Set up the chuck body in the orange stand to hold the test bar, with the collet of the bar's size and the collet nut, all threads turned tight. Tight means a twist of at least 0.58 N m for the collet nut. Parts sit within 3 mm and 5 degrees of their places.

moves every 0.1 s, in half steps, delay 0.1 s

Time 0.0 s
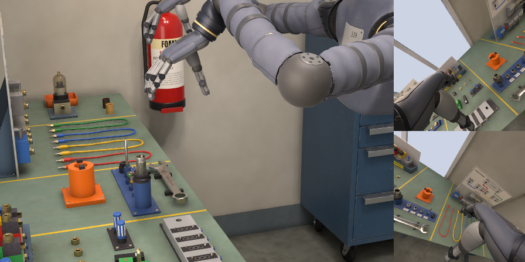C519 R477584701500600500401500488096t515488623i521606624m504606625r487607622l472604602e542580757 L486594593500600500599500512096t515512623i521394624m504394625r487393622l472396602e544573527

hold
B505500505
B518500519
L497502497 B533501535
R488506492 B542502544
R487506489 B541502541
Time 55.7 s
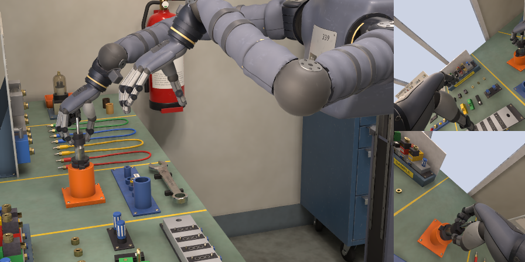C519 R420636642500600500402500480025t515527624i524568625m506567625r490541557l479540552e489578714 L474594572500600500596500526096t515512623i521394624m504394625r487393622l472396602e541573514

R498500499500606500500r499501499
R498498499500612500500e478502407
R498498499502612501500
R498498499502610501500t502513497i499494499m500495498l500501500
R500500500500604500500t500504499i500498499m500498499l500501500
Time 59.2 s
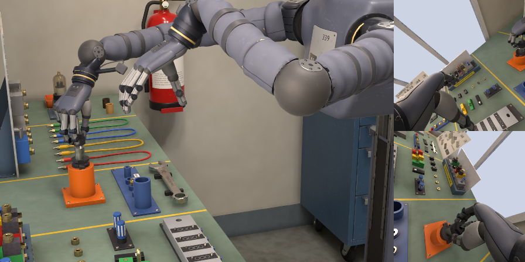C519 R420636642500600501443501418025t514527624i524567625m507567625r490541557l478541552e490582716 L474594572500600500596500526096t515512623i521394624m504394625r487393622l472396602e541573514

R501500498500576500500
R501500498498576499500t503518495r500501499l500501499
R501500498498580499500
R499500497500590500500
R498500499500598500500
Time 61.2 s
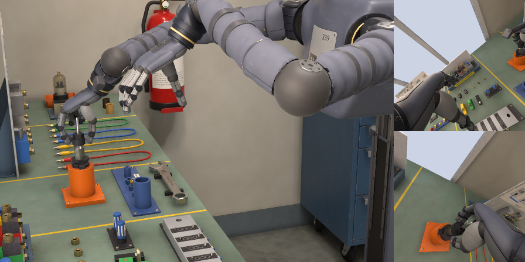C519 R420637642501600501401501488038t515520624i524573625m506573625r490541562l478539557e488580712 L474594571500600500596500526096t515512623i521394624m504394625r487393622l472396602e541573514

R499498502498408499500r500500502
R497496501498422499500r500500502l501500502
R498498499498426499500t500505500i500496500m501496500r500500502
R498500499498426499500
R498500499498426499500i500496500m500496500
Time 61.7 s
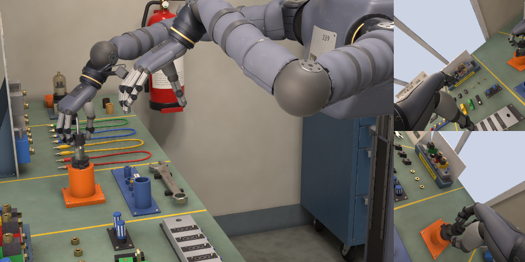C519 R420636642500600501437501423031t515524624i524570625m507570625r490541565l479539559e490581717 L474594571500600500596500526096t515512623i521394624m504394625r487393622l472396602e541573514

R500500500500424500500t500504500i500496500m500495500
R498500499500420500500i500496500
R500500500500414500500t500504499i500499499m500499499
R503500499499456502500t501511497i499495499m500496498r500500498l500500498
R502500501499528502500t501519495i499492498m499494497r500500497
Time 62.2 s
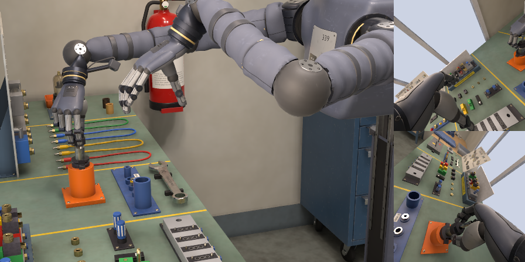C519 R419636641500600500495500400027t515525624i524568625m506567625r490541565l479539559e486585703 L474595571500600500596500526096t515512623i521394624m504394625r487393622l472396602e541573514

R501500503502574501500t501519495i499492498m499493498r500500497l501500497
R501500503500580500500t502519495i499491498m500492498r500500497
R500500500499576502500i498490498m500491498r500500497l501501498
R499500497499574502500m500491497r500500497l500500498
R501500498498574499500r500500497l500500498e503472516
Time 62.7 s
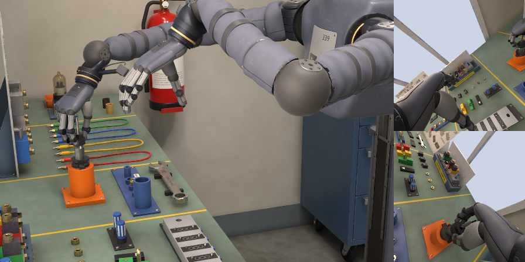C519 R420636642500600501433500426025t514527624i524567625m506567625r490541560l479540555e490582717 L474594571500600500596500526096t515512623i521394624m504394625r487393622l472396602e541573514

R500500500498574499500
R500500500500574500500t503518495i499491497r500501497l500501498
R501500498500584500500
R499500497500596500500e483498450
R498500499500604500500r499501499l500501499
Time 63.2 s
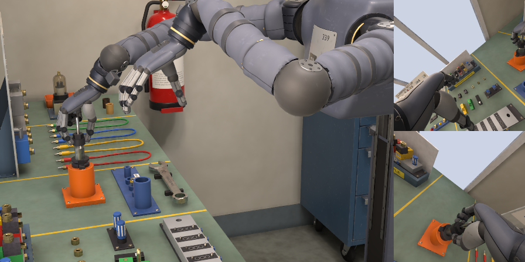C519 R420637642500600500400500493025t514527624i524567625m506567625r490541557l478541552e488579712 L474594572500600500596500526096t515512623i521394624m504394625r487393622l472396602e541573514

R498500499500610500500e477502410
R498500499500612500500t503519494r500502499l500501499
R498500499500612500500t503516495i499492498m500493497
R500500500501606498500t501507498i499497499m500497499r500500499
R500500500501600498500t500499500i500501500m500501500r500499500l500499501e503502381
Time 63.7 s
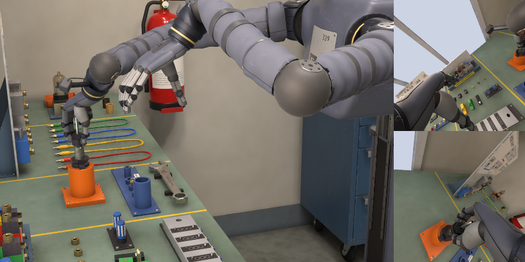C519 R419637642499600500441500581026t514526624i524567625m506567625r490543556l478542551e484581686 L474594571500600500596500526096t515512623i521394624m504394625r487393622l472396602e541573514

R500500500501560498500t500499500i500502500m500502500
R503498499501486498500t501498500i500503500m500503500
R502500501501428498500t501497500i500504500m500503500
R501500504500402500500t501496500i500505500m500503500r500499502l501499502
R501500503500394500500i500503500m500503500r500498506l501499504e506488611
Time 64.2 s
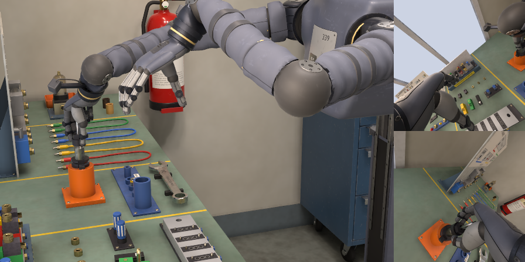C519 R419636642500600501426499568035t514522624i524572625m506571625r490542557l478541552e484581691 L474594572500600500596500526096t515512623i521394624m504394625r487393622l472396602e541573514

R503500499498390499500r500499505l501499503
R503500499499390497500
R502500501501392498500r500500502l500500502e522492581
R500500500498394499500r500500502e519486563
R500500500498406499500r500500502
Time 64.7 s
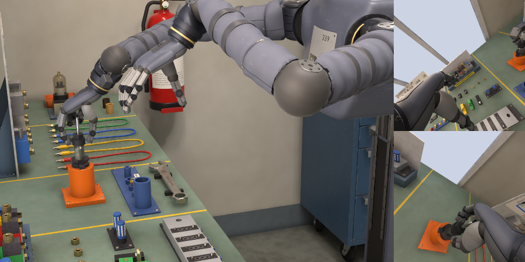C519 R420637642500600501404501473038t515521624i524573625m506573625r490540563l478540557e489578714 L474594572500600500596500526096t515512623i521394624m504394625r487393622l472396602e541573514

R497500501498420499500r500500502l500500502
R498498499498426499500t500503500i500498500m500497500r500500503l501499503
R498498499498428499500t500504500i500496500m500495500
R497500501498428499500t500504500
R499500502500428500500t500504500i500496500m500495500e491516470
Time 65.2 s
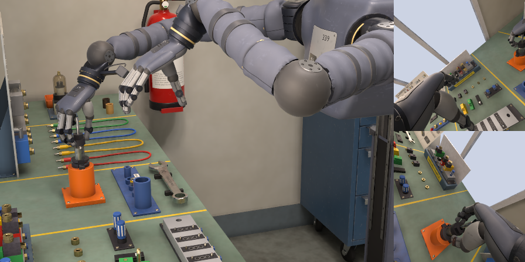C519 R420636642500600501445501417031t515524624i524570625m506569625r490540566l479539560e490581715 L474594572500600500596500526096t515512623i521394624m504394625r487393622l472396602e541573514

R500500500500422500500i500496500m500496500
R501500498500414500500t500503500i500501500m500501500e483524423
R503500499500424500500t500504499i499499500m500498499l500500499
R503500499500458500500t501512497i499495499m500494498r500500497l500500498
Rt502519495i499491498m500490497l501500497
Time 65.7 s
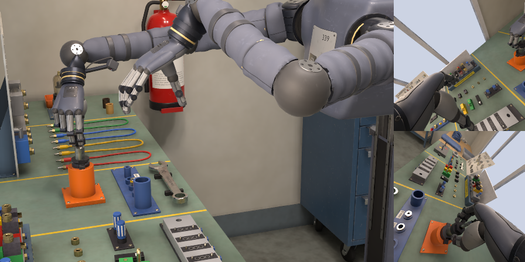C519 R420637642500600500504500400027t515526624i523568625m506567625r490540565l479539559e486585699 L474595571500600500596500526096t515512623i521394624m504394625r487393622l472396602e541573514

Rr500500497
Rt501520495i499491498m500491497r500500497l501501497
R500500500500514500500m500490497r500500497
R500500500502548501500r500500497l500500498
R500500500501576503500t502519494r500500497l500500498
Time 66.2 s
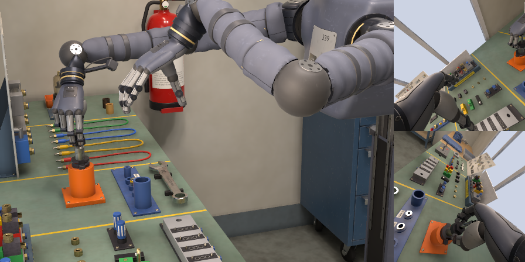C519 R420637642500600501489501401025t515527624i524567625m506567625r490540560l479540555e487585705 L474594571500600500596500526096t515512623i521394624m504394625r487393622l472396602e541573514

R501500503499582502500
R500500500497578501500r500501497l500501498e516480554
R501500498498576499500
R501500498498576499500t502518495l500501498
R501500498498576499500r499501499
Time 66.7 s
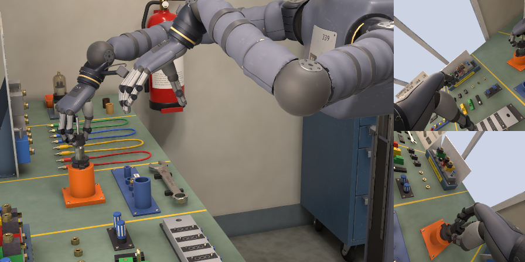C519 R420637642500600501425500433025t515527624i524567625m506567625r491541557l479540552e491581717 L474594571500600500596500526096t515512623i521394624m504394625r487393622l472396602e541573514

R501500498500578500500
R501500498500586500500
R499500497500596500500i499492498m500491496r500502499l500501500
R498500499500604500500
R498500499501610498500
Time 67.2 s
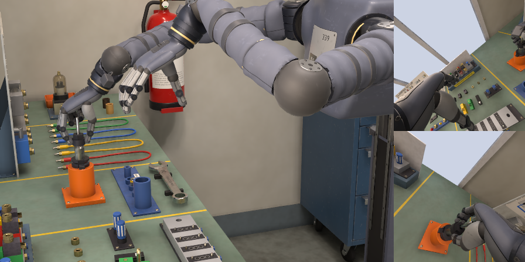C519 R420637642500600500400500510025t515526624i524567625m507567625r490543556l478542551e487581709 L475594572500600500596500526096t515512623i521394624m504394625r487393622l472396602e541573514

R498500499501614498500e480506395
R498500499503614499500t502517495i499493498m499492497
R500500500503608499500t501508498i500497499m500496499
R502500501503600499500t500499500i500501500m501500500
R502500501501566498500t501498500i500502500m500502500
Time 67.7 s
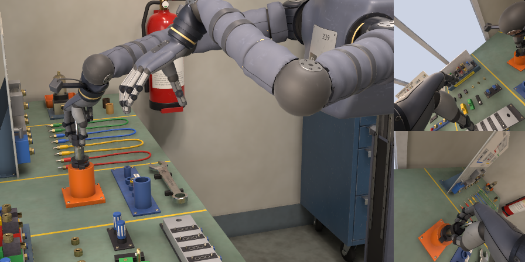C519 R419637642499600500454500589027t513525624i524567625m507567625r490543556l478542551e484583680 L474594571500600500596500526096t515512623i521394624m504394625r487393622l472396602e541573514

R503500499501494498500t501498500i500504500m500503500e500496506
R502500501501434498500t501497500i500504500m500503500e496492578
R503500503500406500500t500496500i500504500m500504499r500499502l500499501
R503500503500394500500m500503500r500498506l500500503e505488613
R504502499501390498500r500499504l500499504
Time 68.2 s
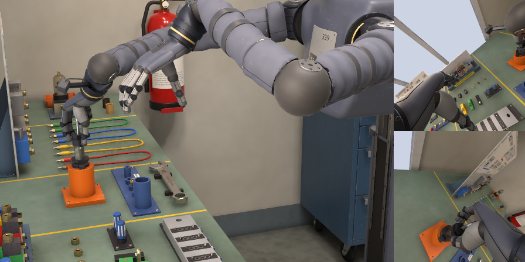C519 R419637642499600500415499553037t514520624i524573625m507573625r490542558l478541552e485581696 L474594572500600500597500526096t515512623i521394624m504394625r487393622l472396602e541573514

R503500499501390498500t501500500r500497504l501497504
R501498498499392497500r500498504l501498505
R500498500498394499500e519488565
R500500500498404499500r500500502
R499498502498418499500r500500502l500500501
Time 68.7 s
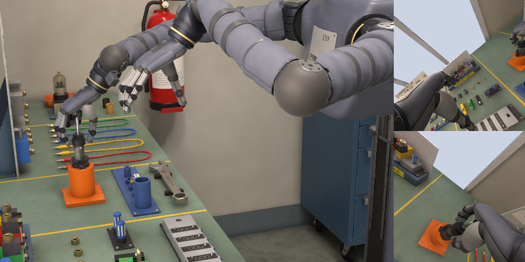C519 R420637642500600501409501459038t515520624i524573625m507574625r490540564l479539559e490579716 L474594572500600500596500526096t515512623i521394624m504394625r487393622l472396602e541573514

R498498499498426499500t500502500i500498500m500497500r500501502
R498498499498426499500t500505500i500496500m500495500
R500502500500426500500i500496500m500495500
R500500500500426500500t500504500i500496500m500494500e490514467
R500500500500420500500t500499500i500496500
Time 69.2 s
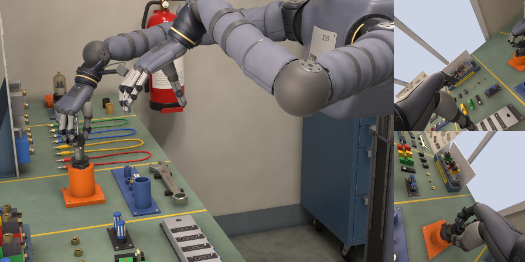C519 R420637642500600501456501410029t515525624i524569625m507568626r490540566l478539559e489583714 L474594572500600500596500526096t515512623i521394624m504394625r487393622l472396602e541573514

R498500499500414500500t500501500i500499500m500498499
R503500499500438500500t500509498i499497499m499496498r500500498l501500499e486514434
R503500499500506500500t501517496i499493498m499493497r500500497l501500497
R501500503500564500500t502521494i499492498m500492497r500500497
R503500503499582502500i499492498m500491497r500500497l501500497
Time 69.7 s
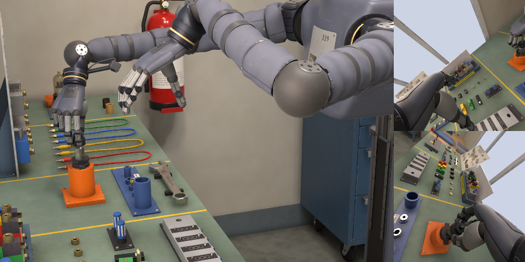C519 R419637642500600501473501404025t514526624i524567625m506566625r490540563l479539557e488586709 L474595571500600500596500526096t515512623i521394624m504394625r487393622l472396602e541573514

R502500501499578502500i498491498r500500497
R501498498499574502500t503518495m500490496r500500497l500501498e508474534
R501498498500574500500r500500497l500500498e501466517
R501500498500572500500
R501500498500572500500m500490497r500501497l500501498
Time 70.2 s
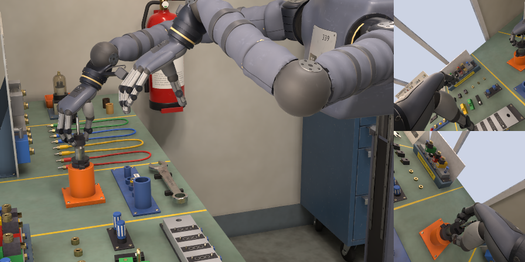C519 R420637642500600501418500443025t514526624i524567625m506566625r491540559l479539553e490580717 L474594571500600500596500526096t515512623i521394624m504394625r487393622l472396602e541573514

R501500498500580500500
R501500498500594500500e485498457
R499500497500602500500t504519495r499501499l500501499
R499500497502608501500e479504417
R498500499502612501500
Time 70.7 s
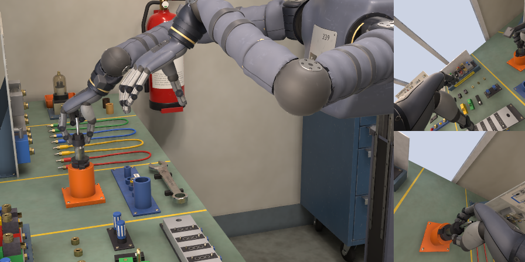C519 R420637642500600500404500526025t514526624i524567625m506566625r490542557l478541551e486580705 L475594572500600500596500526096t515512623i521394624m504394625r487393622l472396602e541573514

R498500499502612501500r500501499e484506388
R498500499500608500500t502510498i499496499m500496499
R500500500501602498500t500501500i500501500m500501500r500499500
R500500500501580498500t500499500i500502500m500502500r500499501
R503502499503510499500t501498500i500503500m500503500
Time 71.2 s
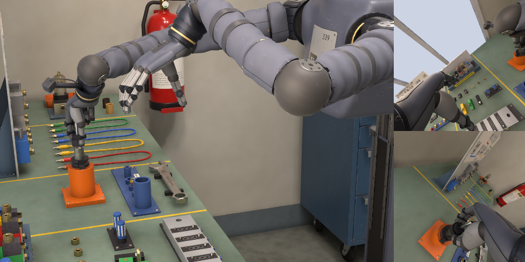C519 R419637642499600500463500593028t513524624i524568625m506568626r490541557l478541551e485582677 L474594571500600500596500526096t515512623i521394624m504394625r487393622l472396602e541573514

R502500501503442499500t501497500i500504500m500503500e495490568
R503500503501406498500t501496500i500504500m500504499r500500502l500499501
R503500503499396497500m500504499r500499504l501497503
R502500501498392499500i500502500m500502500l500498505
R501500498500388500500e518488600
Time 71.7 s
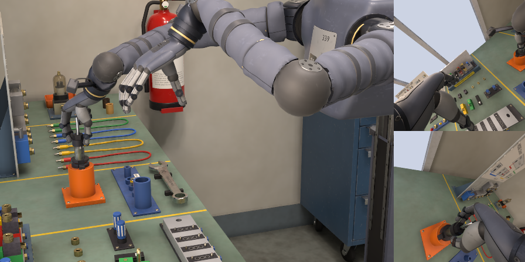C519 R420637642500600500408500539038t515520624i524573625m506573625r490540560l479539554e485581701 L474594572500600500597500526096t515512623i521394624m504394625r487393622l472396602e541573514

R501498498500390500500r500500502l501499503
R500498500498394499500r500500502l501500502
R501500503498402499500r500500502l501500502e516490549
R497498501498416499500r500500502
R496496499498426499500r500500502l500500501
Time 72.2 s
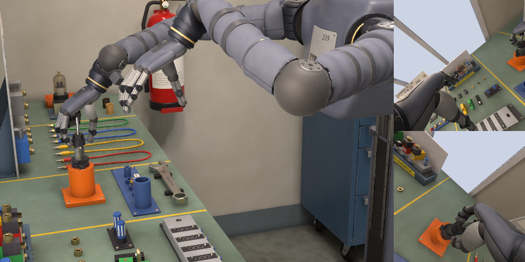C519 R420637642500600501414501449038t515520624i524573625m506573625r490540564l479538558e490578717 L474594572500600500596500526096t515512623i521394624m504394625r487393622l472396602e541573514

R498500499498430499500t500505500i500496500m500495500r500500503l500501501
R499500502500430500500r500500502
R499500502500428500500t500505500i500496500m500495500
R500500500500424500500t500504500i500496500m500498500
R500500500500418500500t500504500i500496500m500500499
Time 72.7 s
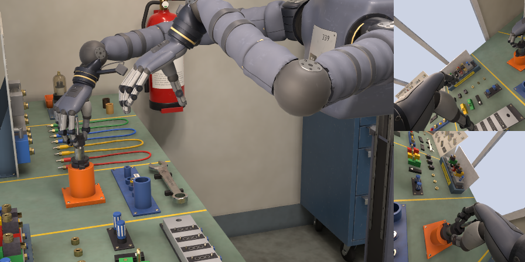C519 R420637642500600501465501406029t515525624i524569625m506569626r490540566l479539559e489583712 L474594572500600500596500526096t515512623i521394624m504394625r487393622l472396602e541573514

R500500500500416500500t500503499i500499500m500497499
R501500498500444500500t501510497i499495498m500493498r500500498l500500498
R501500498499478502500t501517495i499492498m500490497r500500497
Rt501520494i499492498r500500497l501500497
R501498503500500500500t500520494m500491497r500500497
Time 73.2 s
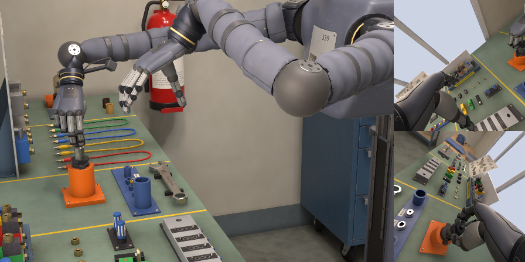C519 R420637642500600500505500400025t516527624i524567625m506567625r490540563l479539557e486584699 L474594572500600500596500526096t515512623i521394624m504394625r487393622l472396602e541573514

Rr500500497l501501498
Ri499492498r500500497l500500498
R500498500500504500500r500500497l500500498
R500500500502536501500
R500500500502570501500r500501497l500501498
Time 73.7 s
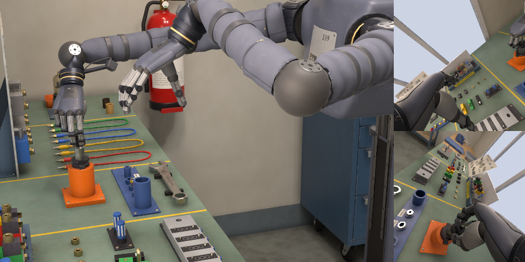C519 R419637642500600501494501400025t515527624i524566625m506567625r490540559l479540554e486585703 L474594571500600500596500526096t515512623i521394624m504394625r487393622l472396602e541573514

R501500503499582502500
R500498500497580501500
R500498500498578499500r499501499l500501499
R501500498498576499500
R501500498500576500500e504510506
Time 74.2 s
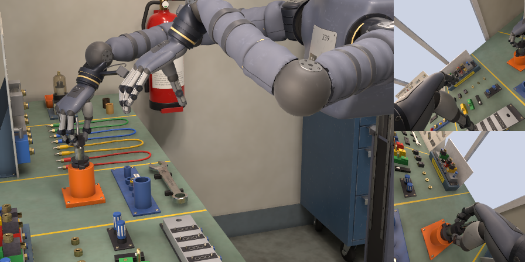C519 R420637642500600500429500430025t514527624i524566625m506567625r490542557l478541552e491582717 L474594571500600500596500526096t515512623i521394624m504394625r487393622l472396602e541573514

R501498498500578500500r500501499l500500499e502540488
R498500499500588500500e497542472
R498500499500600500500
R498500499500606500500
R498500499500608500500t502514497i499495499m499492498r500501500
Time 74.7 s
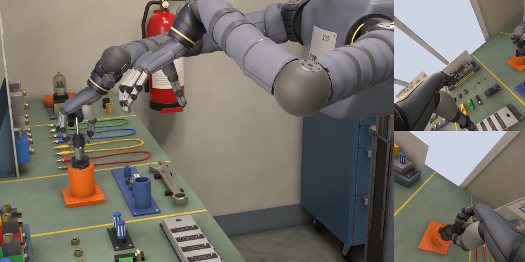C519 R420637642500600500400500507025t514527624i524566625m506567625r490542556l478541551e489589709 L474594572500600500596500526096t515512623i521394624m504394625r487393622l472396602e541573514

R499500502501608498500t501505499i500498499m500497499r500501500e480502405
R500500500503592499500t500499500i500501500m500501500r500499500
R500500500503520499500t500499500i500503500m500502500r500499500
R502500501501442498500t501498500i500504500m500504500
R503500505501404498500t501496500i500504500m500504500e515492589
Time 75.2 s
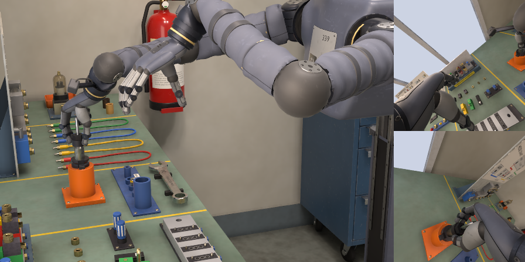C519 R419637641499600500409500542030t514524624i524569625m506570626r490542556l478541551e487590700 L474595571500600500596500526096t515512623i521394624m504394625r487393622l472396602e541573514

R503500505501396498500
R501500503501396498500
R503502499501398498500i500501501r500499504l501498502e517492556
R501500498498408499500i500502500l501498505e511484537
R499500502498416499500t501499500r500499507
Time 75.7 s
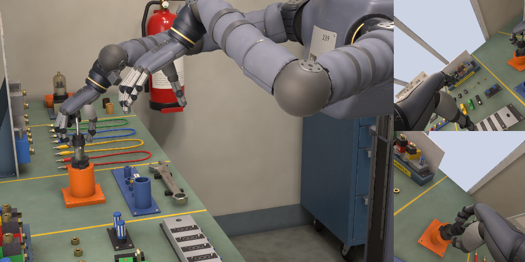C519 R420637641500600501413500452037t514521624i524572625m506573626r490541559l479540553e491587716 L474594571500600500596500526096t515512623i521394624m504394625r487393622l472396602e541573514

R499500502498420499500t501505500i500495500m500494499r500499507l500499507
R500500500498422499500i500496500l500500505
R500500500500424500500i500496500m500495500
R500502500500420500500t500503500i499496500m500499500
R500500500500414500500t500499500i499498500
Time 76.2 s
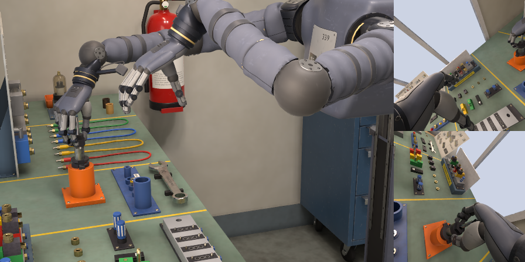C519 R419637642500600500468500405028t515525624i524568625m506569626r490540566l478539560e489589710 L474594571500600500596500526096t515512623i521394624m504394625r487393622l472396602e541573514

R500500500500432500500t500506499i499497500m500496499r500500499l501500499
R500500500500498500500t501514496i499494498m500493497r500500497l501500497
R502500501502560501500t501517496i499493498m500493498e517500564
R503500503499582502500t501513497i500495499m500496499r500500497l501500497
R502498501497580501500r500500497
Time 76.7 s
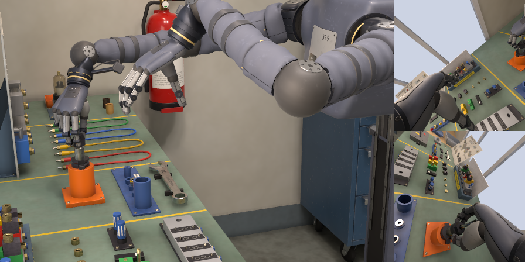C519 R420637642500600501460501409026t515527624i524568625m506567625r490540563l479539557e490588712 L475594572500600500596500526096t515512623i521394624m504394625r487393622l472396602e541573514

R501500498500578500500t501514496i499493498m500493497r500500497l500500498
R499500497500580500500t502514496r500500497l500500498e508508515
R501500498500582500500r500500497l500500498e509540497
R500500500500588500500t503517495i499493498m499492497l500501498e503544478
R498500499500594500500t503517495i499492498r500501498l500501498
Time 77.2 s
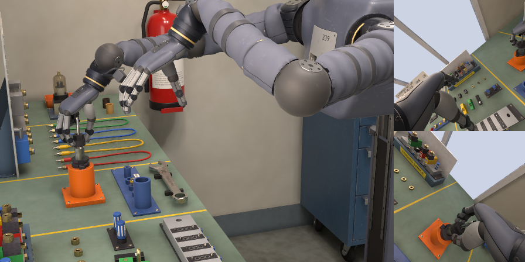C519 R420637642500600500408500462025t515527624i524567625m506567625r491540559l479540553e492593715 L474594572500600500596500526096t515512623i521394624m504394625r487393622l472396602e541573514

R498498499500600500500l500501498
R498498499500604500500
R498498499502606501500t501509498i499496499m500496499
R498498499502608501500t501500500i500501500m501500500r500499501l500500501e483498398
R500500500502560501500t500499500i500502500m500502500
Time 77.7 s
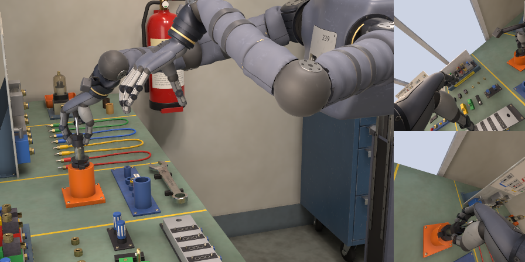C519 R419637642499600500415500553027t514526624i524567625m506567625r491540558l478541552e488595695 L474594572500600500596500526096t515512623i521394624m504394625r487393622l472396602e541573514

R502500501503476499500t501498500i500503500m500503500
R501500503501416498500t501497500i500504500m500504500
R503500505501398498500e517494590
R503500503501394498500m500501500
R503502499501394498500r500500501l500499501
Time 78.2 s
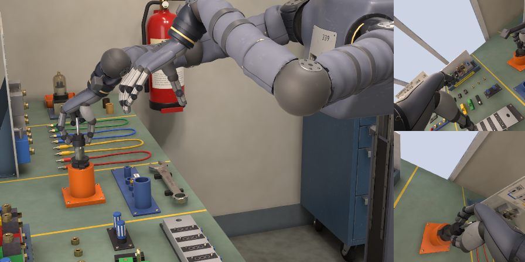C519 R420637642500600501400500494035t515522624i524572625m506572625r491540558l478541553e491594710 L474594572500600500597500526096t515512623i521394624m504394625r487393622l472396602e541573514

R501500496498398499500t500499500m500501500r500500503l501498503e512482548
R500500500498408499500i500501500l501498503
R499498502498414499500t500504500i500497500m500497500r499501506l500500506
R499498502498416499500i500496500
R498498499498416499500i500496500m500496500
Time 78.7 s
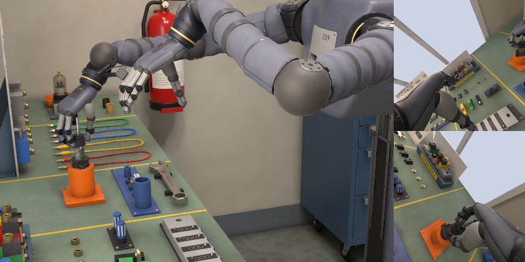C519 R420637642500600501440501420030t515524624i524570625m506570625r490540565l478539559e492592715 L475594572500600500596500526096t515512623i521394624m504394625r487393622l472396602e541573514

R499500497500414500500t500503500i500496500m500496500
R499500497500410500500t500503500i499495500m500501500
R500500500500430500500t500506499i499498500m500499500l501500499
R502500501500498500500t500514496i499495498m500495498r500500497l501500497
R500500500502562501500t501520494i499492497m500491497e519508565
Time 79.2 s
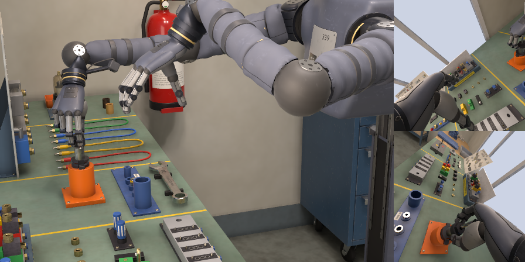C519 R419637642500600500489501401027t515526624i524568625m506568625r490540565l479539559e488591703 L474595571500600500596500526096t515512623i521394624m504394625r487393622l472396602e541573514

R501500503499584502500r500500497l501500497
R502498501497582501500t502519495i499491498m500491497r500500497l501500498
R501498498500582500500l501500498
R499498497500584500500r500500497l500500498
R501498498499584502500l500500498
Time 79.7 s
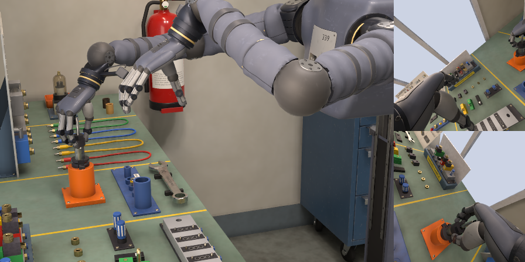C519 R420637642500600501423501436025t515527624i524567625m506567624r490540560l479540555e492591716 L474594571500600500596500526096t515512623i521394624m504394625r487393622l472396602e541573514

R500500500500590500500r500501497l500500498
R498500499500598500500
R498498499500602500500r500501498l500501498
R498498499500604500500
R498498499500606500500
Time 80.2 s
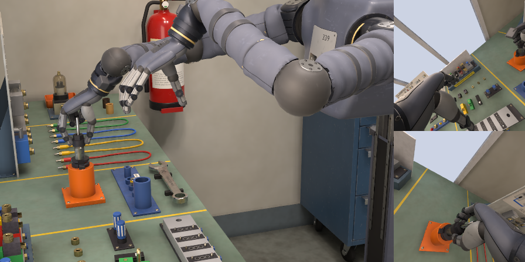C519 R420637642500600500402500520025t513527624i524566625m506567625r490541557l478540552e489593705 L474594571500600500596500526096t515512623i521394624m504394625r487393622l472396602e541573514

R500498500502606501500t506519494i498492498r500501499l500501499
R501498503502576501500
R502500501503534499500
R501500503501510498500t509518495r499501499
hold
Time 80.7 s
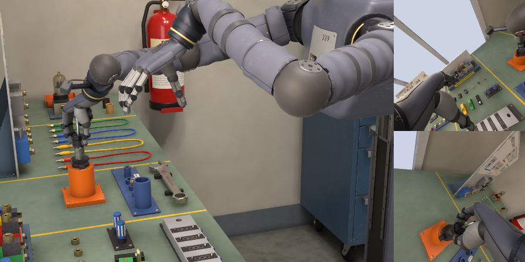C519 R419637641499600500426499567024t511528624i524566625m506568625r490542556l478541551e487594690 L474594571500600500596500526096t515512623i521394624m504394625r487393622l472396602e541573514

hold
Rt509517495i498493498
Rt504508498i499497499m500496499
Rt500499500i500501500m500501500
Rt500498500i500502500m500502500
